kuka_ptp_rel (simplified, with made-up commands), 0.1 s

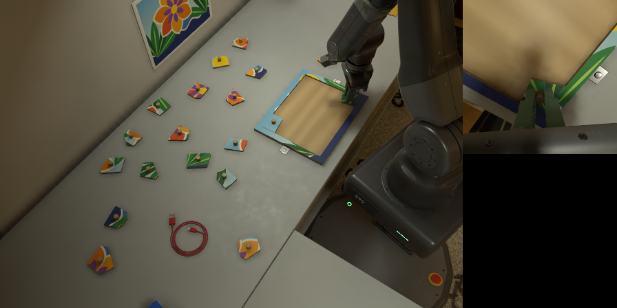R joints 101 42 116 0 21 -66, -70 -320 29, 0 0 -100, -58 -81 0, 11. Torso joints 468. Base. Camera 653 114 937, -30 -47 -83, -77 63 -8

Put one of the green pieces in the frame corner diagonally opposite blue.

PTP_REL {A1 -0.04, A2 0.17, A3 0.02, A4 0.00, A5 -0.18, A6 0.04}
GRIP(0.0)
